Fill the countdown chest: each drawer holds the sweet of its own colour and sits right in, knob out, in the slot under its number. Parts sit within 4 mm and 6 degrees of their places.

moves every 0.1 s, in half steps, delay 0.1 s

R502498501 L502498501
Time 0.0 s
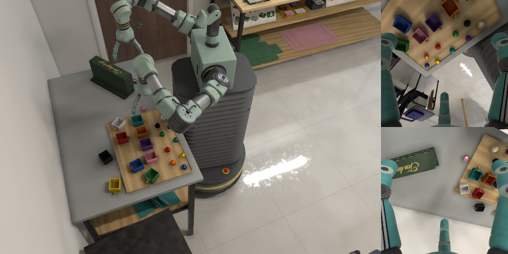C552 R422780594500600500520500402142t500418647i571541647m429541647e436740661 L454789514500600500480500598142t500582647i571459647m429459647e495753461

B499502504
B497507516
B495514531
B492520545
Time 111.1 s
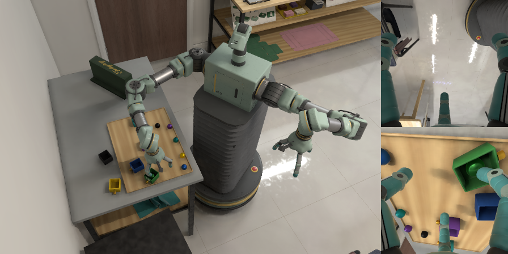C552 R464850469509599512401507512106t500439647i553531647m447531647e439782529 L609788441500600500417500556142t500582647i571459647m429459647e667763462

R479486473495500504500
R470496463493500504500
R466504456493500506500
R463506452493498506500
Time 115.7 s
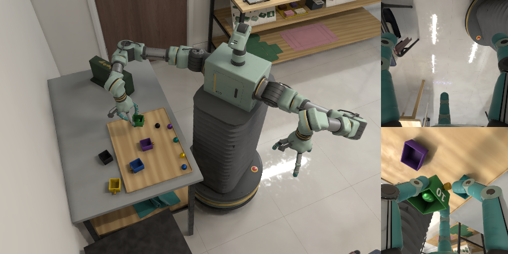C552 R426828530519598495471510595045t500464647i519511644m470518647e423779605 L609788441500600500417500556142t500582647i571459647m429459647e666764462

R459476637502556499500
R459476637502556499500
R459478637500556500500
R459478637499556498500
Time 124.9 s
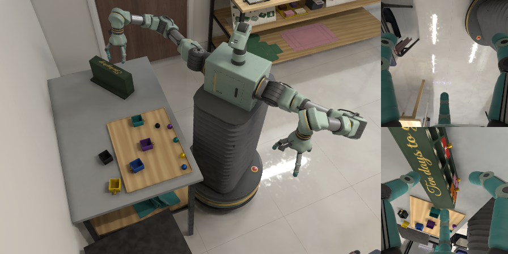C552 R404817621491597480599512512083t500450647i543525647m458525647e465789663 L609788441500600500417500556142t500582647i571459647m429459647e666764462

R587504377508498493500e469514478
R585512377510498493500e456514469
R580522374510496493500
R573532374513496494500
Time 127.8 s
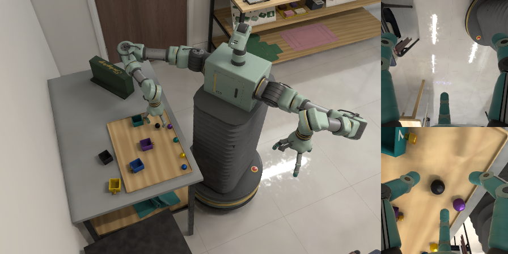C552 R459854542503600508598496520080t500452647i542524647m459524647e421781595 L609788441500600500417500556142t500582647i571459647m429459647e666763462

R503534503t500512500i490494500m510494500
R502528501t500512500i489494500m510494500
R502518501t500513500i489494500m510494500
Rt500513500i489494500m510494500
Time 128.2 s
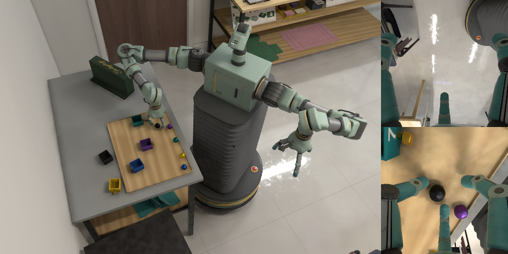C552 R459859542503600509598496520049t500469647i529517647m471517647e421784594 L609788441500600500417500556142t500582647i571459647m429459647e666763462

Rt500513500i489493500m511494500
Rt500512500i489493500m511494500
Rt500503500i495497500m507496500
R498494501t500499499i494497499m499499499
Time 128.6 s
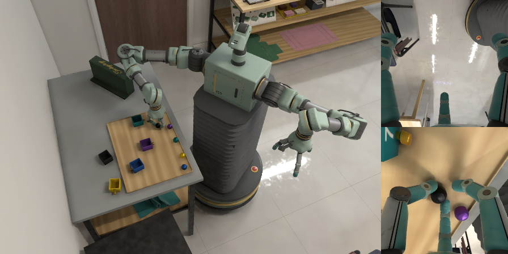C552 R459860542503600508598496520027t500479648i517509647m480514648e421784594 L609788441500600500417500556142t500582647i571459647m429459647e666763462

R493476496500496500500t500506497i496498498m505494497
R479456485498490501500t500511496i493496496m508492495
R448450459498476501500m509493496e500462485
R418460432498464501500t500508497m509492496
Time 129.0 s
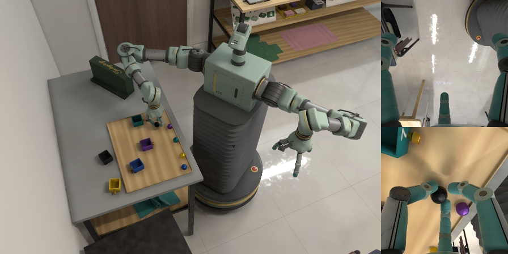C552 R455854539502600508596496526022t500481647i511506644m480515647e421780594 L609788441500600500417500556142t500582647i571459647m429459647e666763462

R395472412500454500500m508490496
R387482406500450500500
R384486405498446501500
R384488405498446501500
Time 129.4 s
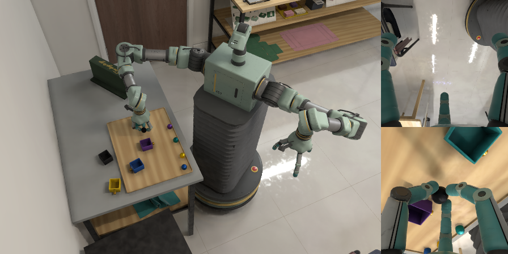C552 R436850522500600508584495553021t500481647i510505643m481515647e421775584 L609788441500600500417500556142t500582647i571459647m429459647e666763462

R384488405499446502500
R384486405499446502500
R384488403498446501500
R384488405496448501500
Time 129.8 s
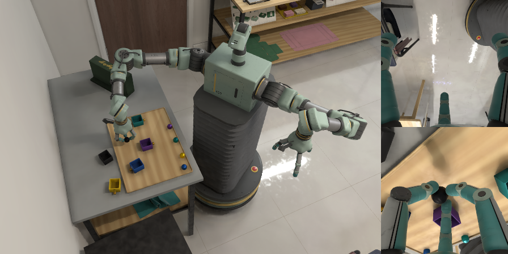C552 R415848504498600508562495578021t500481647i510505643m481515647e422773568 L609788441500600500417500556142t500582647i571459647m429459647e666763462

R393494413496452501500
R405500424497456503500
R429512444499466502500m507489496
R456524463499478502500
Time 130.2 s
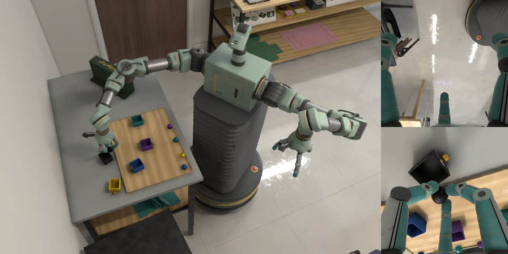C552 R397848489497600505539496592021t500481647i510505643m481515647e428776549 L609788441500600500417500556142t500582647i571459647m429459647e667764462

R478524483499488502500
hold
hold
hold
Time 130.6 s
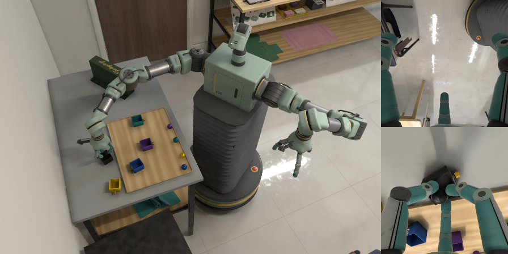C552 R394852487496600505534497594021t500481647i510505643m480515647e429779545 L609788441500600500417500556142t500582647i571459647m429459647e667764462

hold
R502502501t500506498m507492497
R502504501t500503499m503496499
Rt500499500m499500500
Rt500498500i502501500m498501500
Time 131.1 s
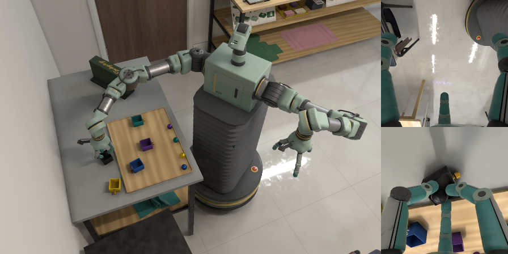C552 R394852486495600505534497594021t500480647i510505643m480515648e429779545 L609788441500600500417500556142t500582647i571459647m429459647e667764462

R501496504t500497499i503502500m497501499
Rt500496500i505503501m496502500
Rt500490500i513507502m491503500
R501496502t500483500i520512503m485506500
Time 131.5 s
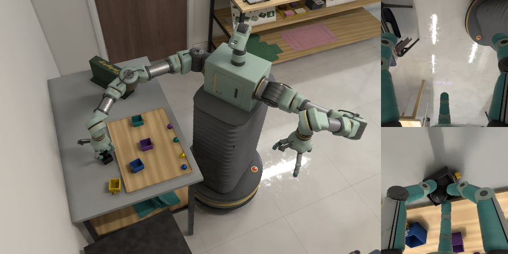C552 R394852486495600505534497594030t500476647i513508644m477517647e429779545 L609788441500600500417500556142t500582647i571459647m429459647e667764462

Rt500478499i525515502m480509499
Rt500475499i527516501m475512499
Rt500481499i521512500m483508499
Rt500489500i513507500m492504500
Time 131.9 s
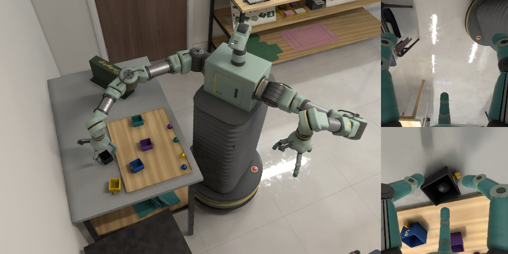C552 R394852486495600505534497594086t500449647i542524647m453527647e429779545 L609788441500600500417500556142t500582647i571459647m429459647e667764462

hold
hold
R504498505
hold
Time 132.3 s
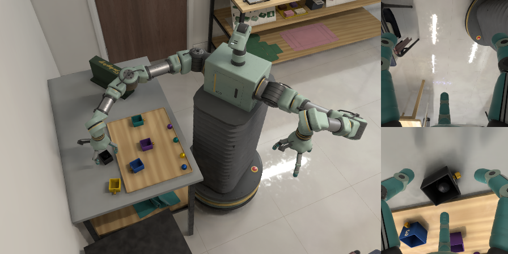C552 R394852486495600505534497594101t500442647i550529647m449530647e429779545 L609788441500600500417500556142t500582647i571459647m429459647e667764462

hold
hold
R510494493496500495500t500497500i503502500m498501500
R524490483491500490500
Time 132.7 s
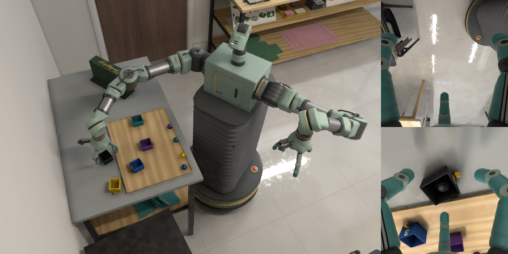C552 R395852486496600504534497594102t500441647i551529647m449530647e429779546 L609788441500600500417500556142t500582647i571459647m429459647e667764462

R538488472483500484500
R544486466480500483500
R543486469480500483500
R538490472483500486500
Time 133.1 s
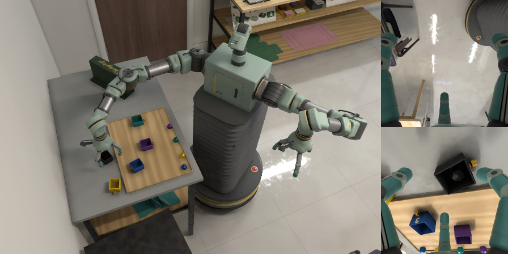C552 R402850480506600494534504594106t500439647i553531647m448530647e428779547 L609788441500600500417500556142t500582647i571459647m429459647e667764462

R525504484489500491500
R511516495
R502522501
R501518502
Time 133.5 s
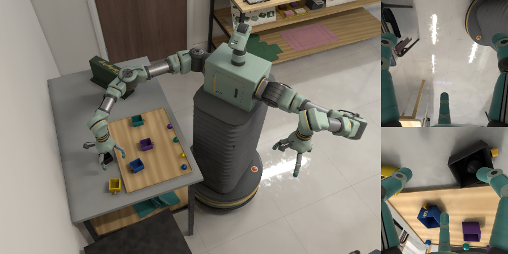C552 R405852477510599489534507594106t500439647i553531647m448530647e428782548 L609788441500600500417500556142t500582647i571459647m429459647e667764462

R502510499
R501502496
R502498493
R502498493
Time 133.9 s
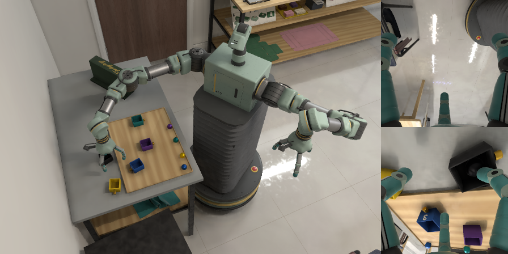C552 R405854477510599489534507594106t500439647i553531647m448530647e429783546 L609788441500600500417500556142t500582647i571459647m429459647e667764462

hold
R502496499
R501486502
R499474504
